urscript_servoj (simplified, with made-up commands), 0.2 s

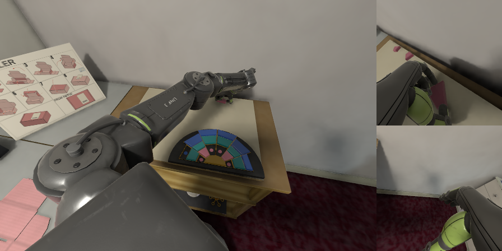R joints 76 42 -47 108 -123 103 -132, 520 -206 256, 0 0 -100, 100 0 0, 96, tips 15 -12 123, 21 106 124, 4 106 125, -13 107 122, -28 104 102. L joints 82 17 -107 28 65 -80 118, 669 365 17, 17 1 -99, 8 -100 0, 27, tips 17 -17 107, 16 -74 108, 6 -44 70, -10 -41 62, -21 -39 56. Torso joints 311. Base. Head 44 49. Camera 79 54 537, 47 46 -75, 70 -72 0
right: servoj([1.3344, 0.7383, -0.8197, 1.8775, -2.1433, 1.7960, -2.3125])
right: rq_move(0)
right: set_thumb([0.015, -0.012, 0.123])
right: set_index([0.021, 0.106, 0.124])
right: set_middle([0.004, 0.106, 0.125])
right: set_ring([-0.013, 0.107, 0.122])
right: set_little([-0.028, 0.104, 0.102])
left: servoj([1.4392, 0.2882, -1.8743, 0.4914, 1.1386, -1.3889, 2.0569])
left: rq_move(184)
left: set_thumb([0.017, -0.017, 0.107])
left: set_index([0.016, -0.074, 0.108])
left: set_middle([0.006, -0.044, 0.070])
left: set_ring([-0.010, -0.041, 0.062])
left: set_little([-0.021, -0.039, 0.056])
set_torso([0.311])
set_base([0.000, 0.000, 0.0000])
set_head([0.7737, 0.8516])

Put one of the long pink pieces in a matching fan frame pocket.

right: servoj([1.3345, 0.7385, -0.8194, 1.8785, -2.1431, 1.7965, -2.3120])
left: servoj([1.4673, 0.3164, -1.8698, 0.5536, 1.1329, -1.4196, 2.0741])
left: rq_move(224)
left: set_thumb([0.016, -0.024, 0.105])
left: set_index([0.017, -0.067, 0.106])
left: set_middle([0.006, -0.044, 0.067])
left: set_ring([-0.010, -0.041, 0.059])
left: set_little([-0.021, -0.039, 0.054])
set_base([0.000, 0.000, -0.0001])
